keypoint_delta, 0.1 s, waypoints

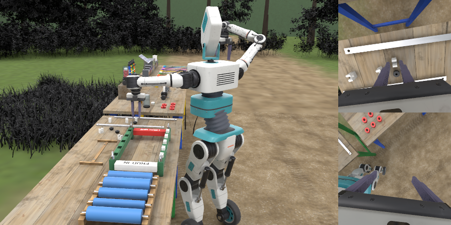R 431 294 2416, 0 100 0, 77 0 64, 128. L -229 675 2100, 0 100 0, 100 0 -10, 34. Base. Camera 721, 0 29 96, 100 -1 0

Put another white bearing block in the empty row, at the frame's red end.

R500500500 L500511500500500499500500501 B500500500
